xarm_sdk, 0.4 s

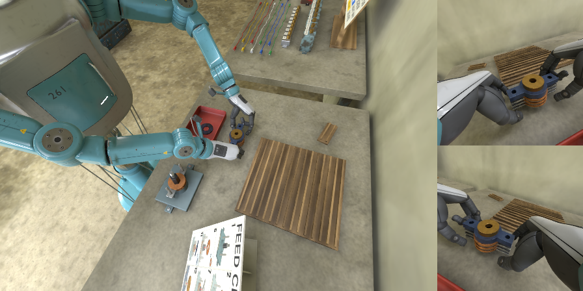R 596 145 26, -6 49 -87, 99 15 2, 22, tips 15 21 124, 15 73 125, 7 44 75. L 582 244 27, 9 -49 -87, -99 -15 -2, 22, tips 15 -21 125, 15 -73 126, 6 -43 75. Base. Camera 784 -185 638, -33 45 -83, 87 49 -9
right.set_servo_cartesian([596.1, 145.3, 25.7, 178.8, -29.8, 99.2])
right.set_gripper_position(197)
right.move_thumb(15.3, 21.2, 124.0)
right.move_index(15.3, 73.1, 125.0)
right.move_middle(6.6, 43.8, 74.8)
left.set_servo_cartesian([582.1, 243.7, 26.6, -178.8, -29.9, -82.2])
left.set_gripper_position(197)
left.move_thumb(15.4, -20.8, 124.8)
left.move_index(15.4, -72.8, 125.6)
left.move_middle(6.2, -43.3, 74.6)
base.move(0.0, 0.0, 0.0)

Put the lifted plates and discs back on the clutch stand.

right.set_servo_cartesian([595.1, 144.8, 25.7, 179.0, -30.2, 99.1])
right.set_gripper_position(145)
right.move_thumb(15.3, 25.8, 124.0)
right.move_index(15.3, 69.1, 125.0)
right.move_middle(6.6, 43.8, 74.9)
left.set_servo_cartesian([581.2, 243.1, 26.7, -178.8, -29.9, -82.0])
left.set_gripper_position(107)
left.move_thumb(15.5, -28.3, 124.8)
left.move_index(15.4, -65.0, 125.7)
left.move_middle(6.2, -43.4, 74.8)
